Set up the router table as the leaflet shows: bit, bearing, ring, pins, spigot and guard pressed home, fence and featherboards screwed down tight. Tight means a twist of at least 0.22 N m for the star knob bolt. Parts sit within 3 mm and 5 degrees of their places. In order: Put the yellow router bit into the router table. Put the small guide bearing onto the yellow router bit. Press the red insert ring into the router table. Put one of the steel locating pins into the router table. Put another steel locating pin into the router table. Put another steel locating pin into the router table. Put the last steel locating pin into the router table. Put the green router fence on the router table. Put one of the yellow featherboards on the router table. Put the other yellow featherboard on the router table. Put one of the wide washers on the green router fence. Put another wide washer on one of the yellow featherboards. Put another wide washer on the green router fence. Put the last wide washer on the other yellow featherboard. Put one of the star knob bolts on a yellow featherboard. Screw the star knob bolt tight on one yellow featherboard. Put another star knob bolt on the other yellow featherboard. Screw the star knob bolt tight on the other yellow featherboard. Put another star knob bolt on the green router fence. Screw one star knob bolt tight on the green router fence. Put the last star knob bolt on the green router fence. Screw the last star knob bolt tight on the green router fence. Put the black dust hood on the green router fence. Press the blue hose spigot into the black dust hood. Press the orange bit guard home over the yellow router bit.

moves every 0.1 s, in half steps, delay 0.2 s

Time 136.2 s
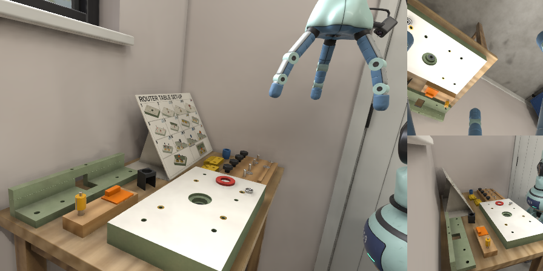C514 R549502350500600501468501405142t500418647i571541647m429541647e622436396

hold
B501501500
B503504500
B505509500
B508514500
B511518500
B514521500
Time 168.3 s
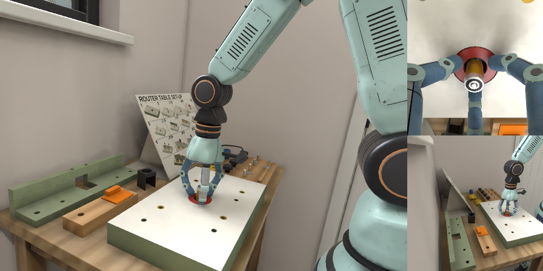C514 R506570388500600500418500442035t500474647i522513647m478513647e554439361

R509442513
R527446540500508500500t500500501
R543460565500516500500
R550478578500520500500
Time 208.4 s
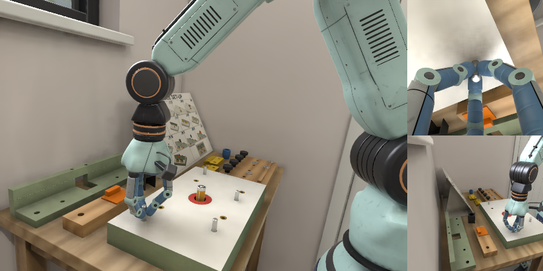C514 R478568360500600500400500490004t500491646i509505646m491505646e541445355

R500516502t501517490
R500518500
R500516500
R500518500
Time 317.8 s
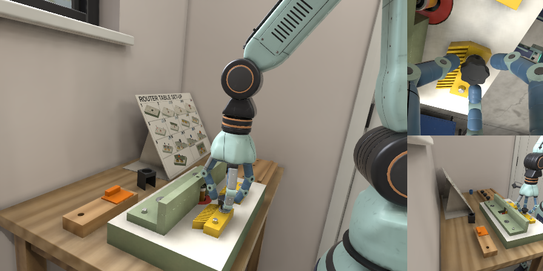C514 R520562369500600500585500448042t500471646i525514646m475514647e574433352

Rt500502499i497498498m504498498
Rt500506496i490494494m510494494
Rt500512493i484491490m516491490
R500500500500512500500
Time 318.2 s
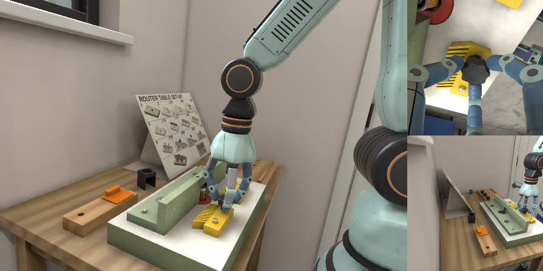C514 R519562369500600500585500448032t500476648i521512648m479512648e574433352

R500498500500554500500
R500498500500596500500
R500498500500614500500
R500498500500618498500
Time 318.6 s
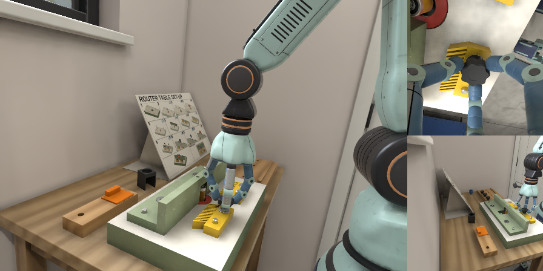C514 R520562369500600500575500433030t500477646i520511646m480511646e574433352

R500498500500616498500
R500498500500616500500
R502498500500618500500
R502498500498618500500
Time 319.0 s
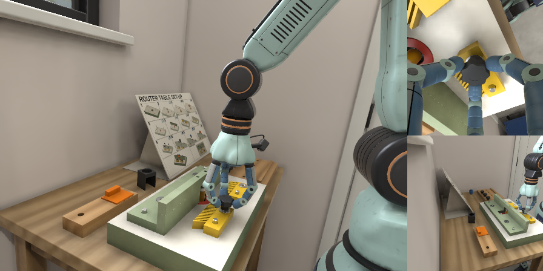C514 R519562369501600500497500400030t500477646i520511646m480512646e573433352

R500498500498618500500
R502498500500616500500
R502498500500618500500
R500498500498616500500m514490492
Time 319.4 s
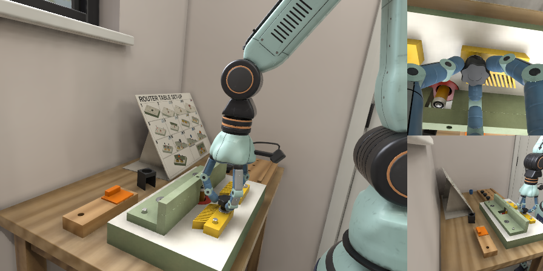C514 R519562369500600500420500440030t500477646i520511646m480512646e574433352

R500498500498618500500
R500498500500616500500
R502498500500616500500
R502498500498616500500
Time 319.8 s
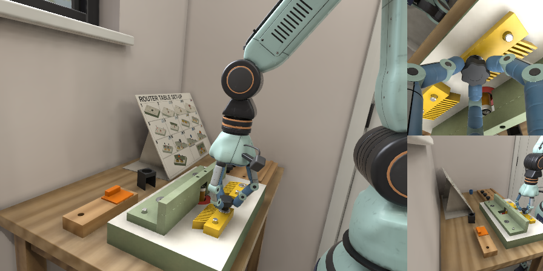C514 R519562369500600500403500525030t500477646i520511646m480511646e574433352

R500498500498618500500
R500498500500616500500
R500498500500616500500
R500498500500616500500
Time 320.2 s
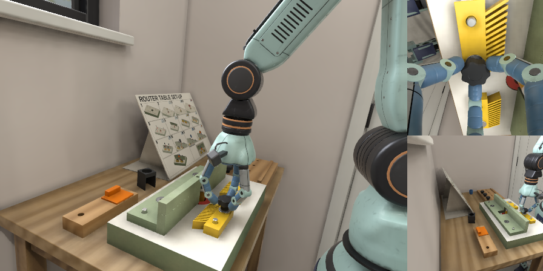C514 R520562369500600500458500591030t500477646i520511646m480511646e574433352

R500498500500618500500
R500498500500618500500
R500498500500616500500
R500498500500618500500
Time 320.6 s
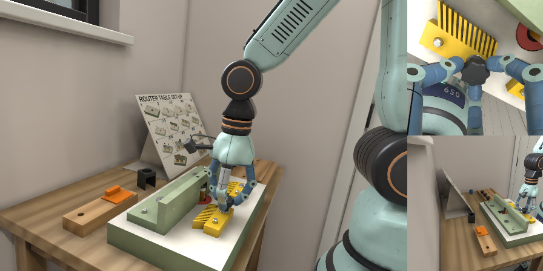C514 R520562369500600500545500589030t500477646i520511646m480511646e573433352

R500498500500616500500
R500498500500604500500
R500498500500564500500
hold
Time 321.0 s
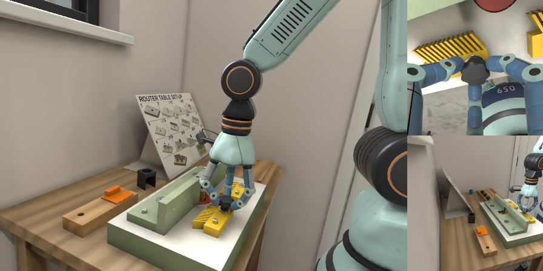C514 R520562369500600500598500522030t500477646i520511646m480511646e573433352

hold
hold
hold
hold
R500496500
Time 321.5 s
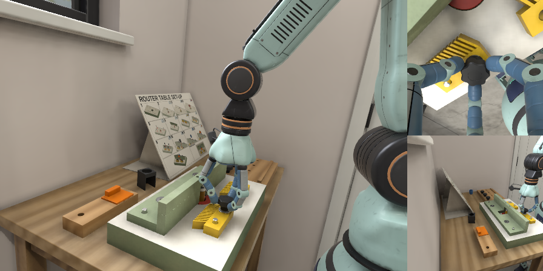C514 R520562369500600500600500494030t500477646i520511646m480511646e573433352

hold
hold
Rt500508496i489494495m510493495
Rt500502499i497498499m503498499
Rt500499500i501501500m499501500
Rt500497500i503502500m497502500
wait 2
R500500500500490500500m498501500
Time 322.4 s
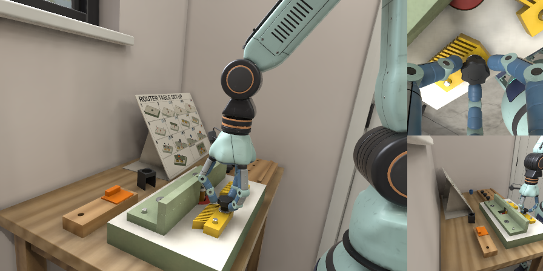C514 R520562369500600500600500494035t500474646i523513646m478512646e574433352

R500500500500446500500t500499500i501501500
R500500500500404500500t500498501
R500500500500386500500i501501501m499501501
R500500500500384500500
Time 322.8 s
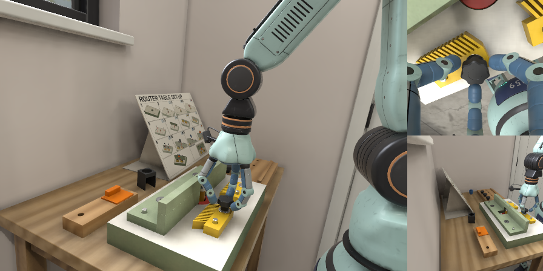C514 R520562369500600500598500522039t500473646i524514646m476513646e574433352

R500500500500382500500
R500500500500384500500
R500500500500384500500
R500500500500382500500
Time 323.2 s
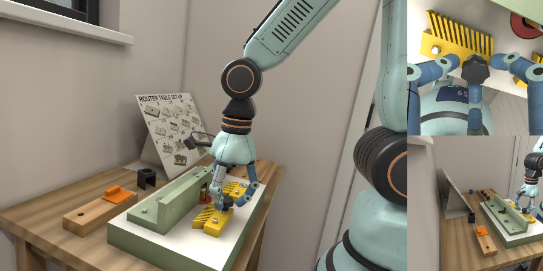C514 R520562369500600500544500590042t500471647i525514647m475514647e574433352

R500500500500384500500
R500500500500384500500
R500500500500384500500
R500500502500382500500
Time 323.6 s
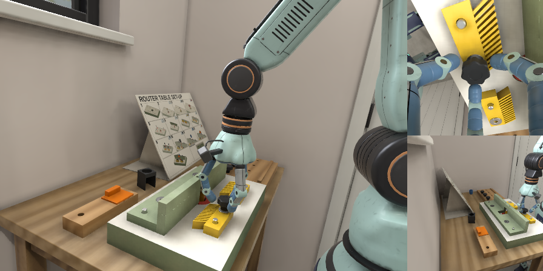C514 R520562369500600500458500591042t500471647i525514647m475514647e574433352

R500500502500382500500
R500500500500384500500
R500500500500384500500
R500500500500382500500
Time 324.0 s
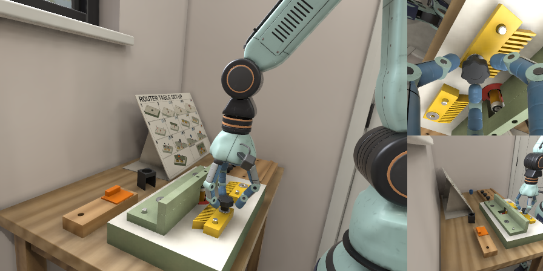C514 R520562369500600500403500525042t500471647i525514647m475514647e574433352

R500500500500382500500
R500500500502382500500
R500500500502382502500
R500500500500382500500
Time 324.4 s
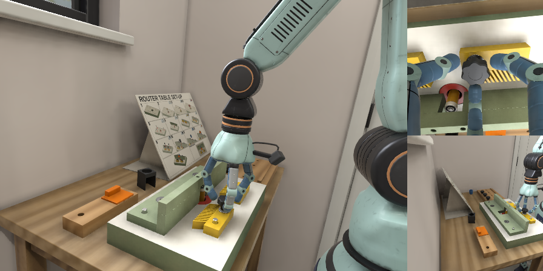C514 R520562369500600500420500440042t500471647i525514647m475514647e574433352

R500500500500384500500
R500500500500382500500
R500500500500382500500
R500500500500384500500
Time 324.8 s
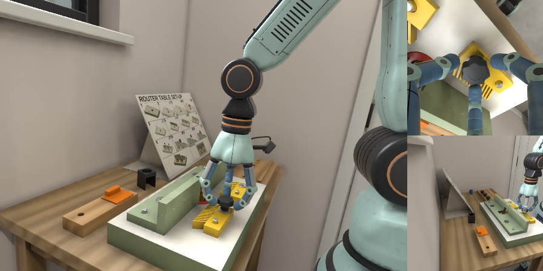C514 R520562369500600500496500400042t500471647i525514647m475514647e574433352

R500500500502384502500
R500500500502394502500
R500500500500438500500
hold
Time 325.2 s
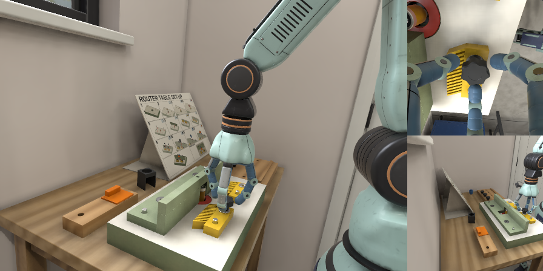C514 R520562369500600500575500434042t500471647i525514647m475514647e574433352

R500500500500498500500
hold
Rt500507500i493496500m507496500
Rt500502499i497498499m503498499
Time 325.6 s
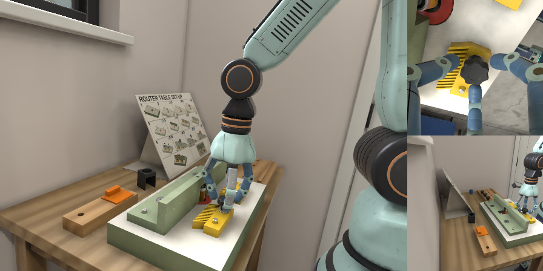C514 R520562369500600500585500448042t500471647i525514647m475514647e574433352

Rt500507498i491495497m509495497
Rt500501500i499499500m502499500
Rt500506498i492495497m508495497
Rt500511496i486492493m514492493
R500500500500512500500t500515494i481489490m519489490
